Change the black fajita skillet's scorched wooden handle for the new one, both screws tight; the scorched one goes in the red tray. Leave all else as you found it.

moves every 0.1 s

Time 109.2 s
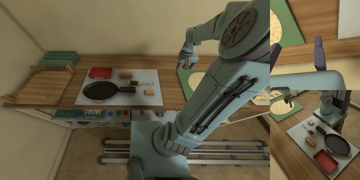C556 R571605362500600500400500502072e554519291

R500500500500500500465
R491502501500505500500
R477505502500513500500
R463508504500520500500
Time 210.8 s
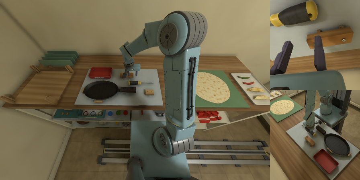C556 R490629369500600500400500496046e530532317

R498500474500465500500
R498500474500465500500
R498500474500466500500e510494492
R498501474500466500500
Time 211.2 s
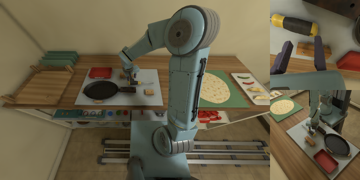C556 R489629358500600500416500446046e534529313

R499501475500465500500
R498500474500465500500
R498500474500466500500
R498501474500465500500
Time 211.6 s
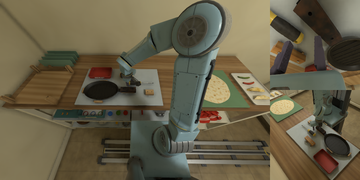C556 R488630348500600500449500414046e537526309

R498501475500466500500
R498503477500470500500
R499504481500475500500
R500502490500486500500
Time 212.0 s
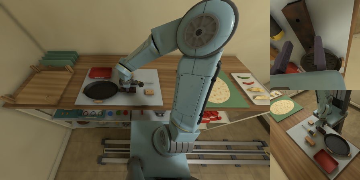C556 R487631337500600500496500400046e538525306

R500500497
hold
hold
R501507500
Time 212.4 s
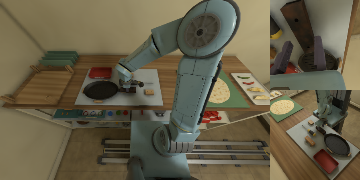C556 R487631337500600500497500400046e538524306

R502513500500500500497
R501515501
R500514502500500500495
R500510503
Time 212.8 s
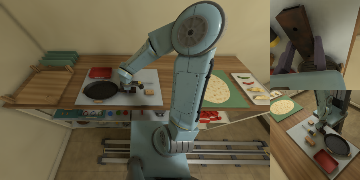C556 R488637337500600500497500400039e537527310

R500505504
hold
hold
R500500500500500500461
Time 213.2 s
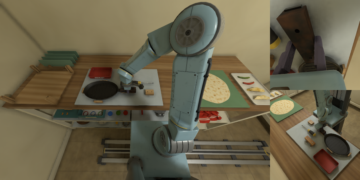C556 R488638338500600500497500400037e536528311

hold
hold
hold
hold
hold
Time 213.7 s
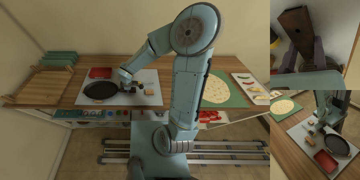C556 R488638338500600500497500400033e536528311

R500494500
R500488499
R500483499
R500482500
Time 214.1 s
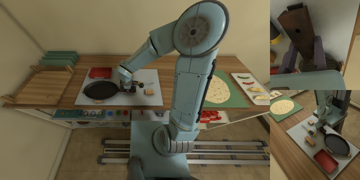C556 R488634338500600500497500400033e538526308

R500488501
hold
hold
hold
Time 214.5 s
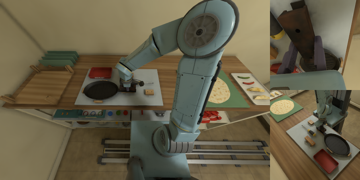C556 R488631338500600500497500400033e539525306

R490500509
R478500518
R467501526
R462500530
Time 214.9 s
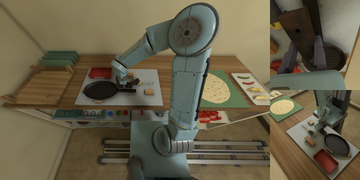C556 R479631345500600500497500400033e534529314

R459500532
R460500532
R459500533e475527528
R459500533500499500500
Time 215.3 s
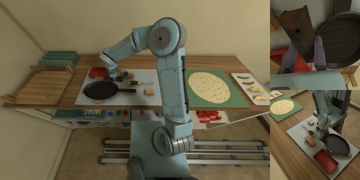C556 R461631360500600500497500400033e524540326

R459500533
R459500533
R459500533
R459501533
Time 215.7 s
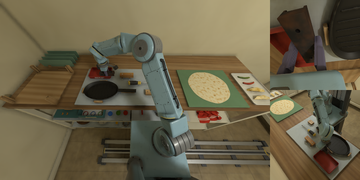C556 R443631375500600499498499400033e509554335

R464504529
R471507524
R482513515
R493519505
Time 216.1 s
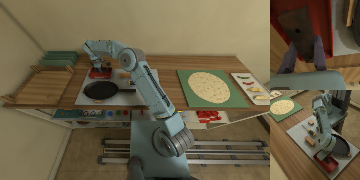C556 R431634385501600500498500400033e496569338

R499518501
R501514500
R500511500
R500507500
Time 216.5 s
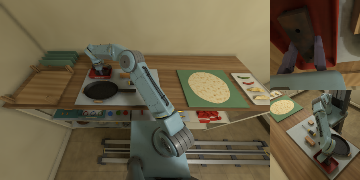C556 R431640385500600500498500400033e495572339

R500503500
hold
hold
R500500499500500500511
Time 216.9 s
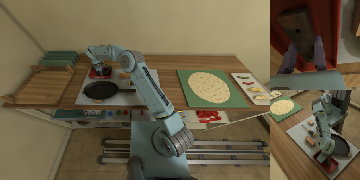C556 R431642385500600500498500400033e495572340

hold
hold
hold
R500493499
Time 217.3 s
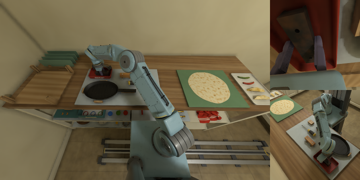C556 R431642385500600500498500400044e495572340

R500481498
R508474497
R523476495500499500503
R537484494500500500503e536468499
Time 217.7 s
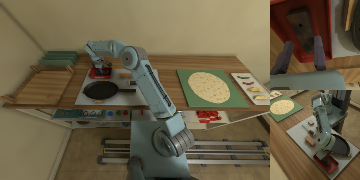C556 R435633383500600500499500400044e500564337

R546493493e542469499
R550500492e543471497
R550502491
R550502491
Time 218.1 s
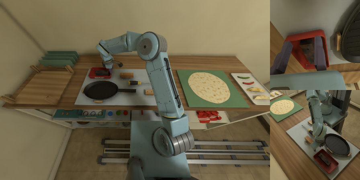C556 R456631380500600500498500400047e518551336

R550502491
R546502492
R541502493
R533502495
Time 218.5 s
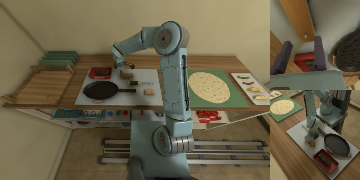C556 R476632376500600500498500400047e532543332

R523504496
R514504498
R506502499
R501500500
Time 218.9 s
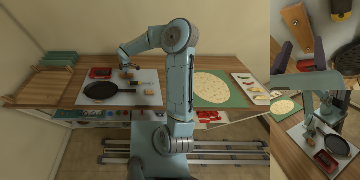C556 R483634375500600500498500400047e537541330

hold
hold
R500506501
R500512502500500500496
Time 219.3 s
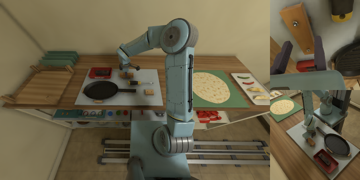C556 R483635375500600500498500400047e536541331

R500515503
R500514502500500500492
R500510503
R500506504
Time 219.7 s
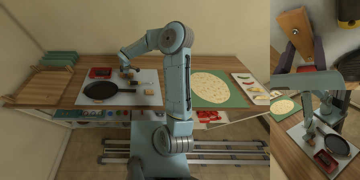C556 R483640376500600500498500400038e536544333

hold
hold
R500500500500500500461
hold
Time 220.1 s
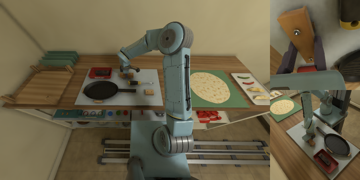C556 R483641377500600500498500400033e535544334

hold
hold
hold
hold
R500492500
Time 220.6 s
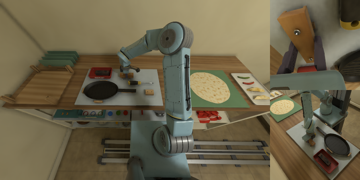C556 R483641377500600500498500400033e535544334

R501484498
R503479491
R505479482
R508487467
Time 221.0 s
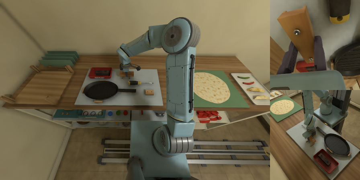C556 R485633373500600500498500400033e537539328

R511496456500501500500
R511500456e508481475
R510501461e507485478
R508501470
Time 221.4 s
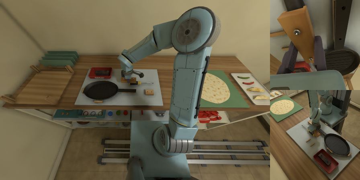C556 R489632354500600500497500400033e540530317

R505500478
R503500488500501500500
hold
hold
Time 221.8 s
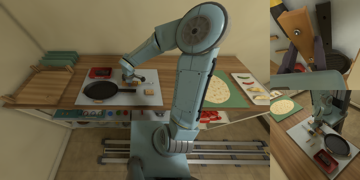C556 R490632348500600500496500400033e541528313

hold
R497502491495500500500
R495503483490500500500
R495504482489500500500
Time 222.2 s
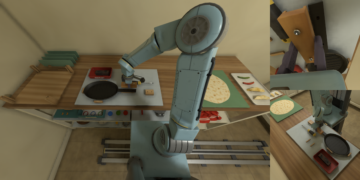C556 R489633345500600493496493400033e541529314

R496503485491500500500
R497504490494500500500
R499505494496500500500
R500505497
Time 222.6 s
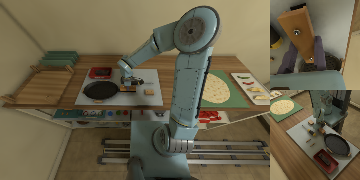C556 R488635340500599483496483402033e541531318

R500504499
R500503499
R500501498501500500500
R500501497505500500500
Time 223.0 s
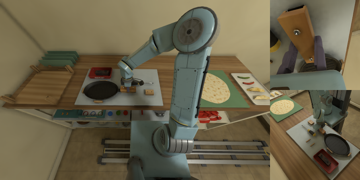C556 R488636339500599483496483402033e541531318

R499502498509500500500
R499503499511500500500
R500504499511500500500
R500503500507500500500
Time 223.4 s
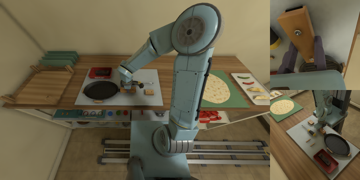C556 R488638339500600498496498400033e537528312

R500503500
hold
R501502500
hold
hold
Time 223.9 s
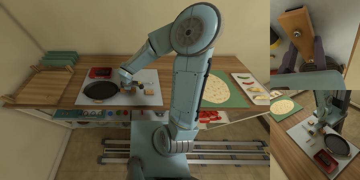C556 R488638339500600500496500400033e537528312

R500502500500500500510
hold
hold
hold
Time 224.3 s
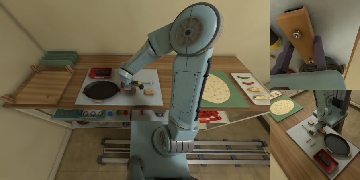C556 R488639339500600500496500400043e537528312

R500492499500499499500
R501479498500498499500
R503475499500486500474
R506483502500468500500
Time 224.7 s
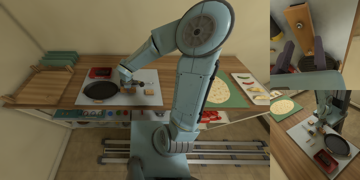C556 R488632338500600500506500400040e539525308

R508492505500455500500
R509496505500450500500
R510499505500448500500e522507513
R509500505500447500500e523508515
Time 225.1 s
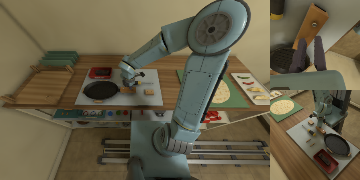C556 R492629340500600500571500429017e547526310

R509500506500447500500
R509499505500447500500
R509500505500450500500
R509503504500454500500
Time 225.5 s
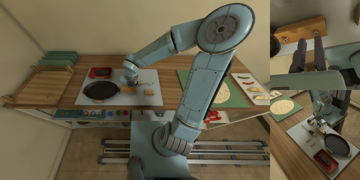C556 R496629342500600500600500501017e556530316

R507505504500462500500
R504504503500479500500
R501501501500494500500
hold
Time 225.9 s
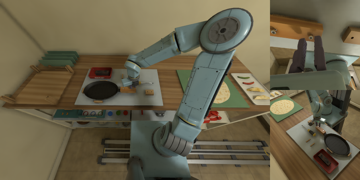C556 R498631343500600500593500536017e560533319

hold
R499504499
R498507498
R499507499
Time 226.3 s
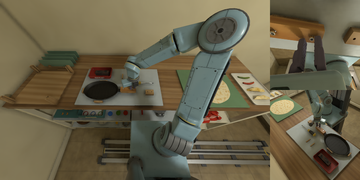C556 R498633343500600500593500535017e560533320

R499505499500500500483
R499503499
R499501499500503500500
R500501499500517500500
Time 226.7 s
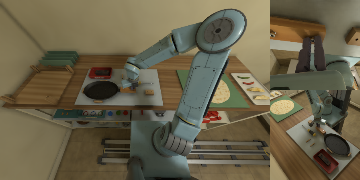C556 R497634343500600500595500531008e559534321

R500501499499533500500
R500501499499546500500
R500501498500553500500
R499501498500556499500
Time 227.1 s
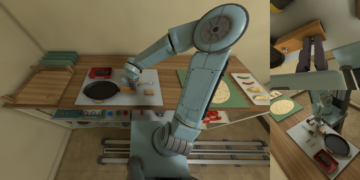C556 R497634342500600500592500462008e554530316

R499501499500556499500
R499501499500556500500
R499501499500556500500
R499501499500556499500e486495490
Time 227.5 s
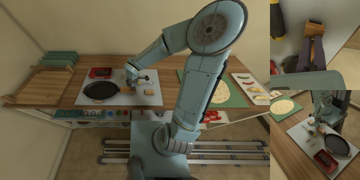C556 R497633342499600500532500405008e546526310

R499501500500555499500
R499501500500556500500
R499501500499556500500
R499502501499556499500
